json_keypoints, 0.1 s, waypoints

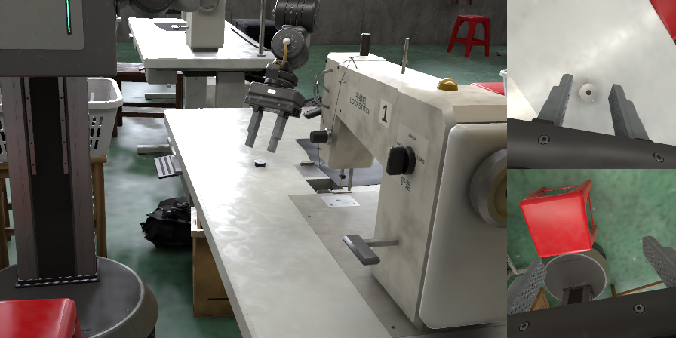R 554 -259 189, 0 0 -100, 0 -100 0, 110. L 388 458 50, 34 -35 -87, -70 -71 0, 42. Camera 1556 140 446, -91 24 -35, 23 97 5
{"right": {"points": [553.9, -259.2, 308.8, 553.8, -194.3, 188.8, 553.8, -324.3, 188.8]}, "left": {"points": [346.8, 499.1, 155.4, 365.9, 435.6, 50.6, 409.7, 479.7, 50.3]}}

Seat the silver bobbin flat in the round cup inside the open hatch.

{"right": {"points": [553.6, -259.9, 308.9, 553.6, -194.9, 188.9, 553.6, -324.9, 188.8]}, "left": {"points": [346.9, 497.8, 156.9, 366.1, 435.5, 51.5, 409.4, 480.2, 51.3]}}
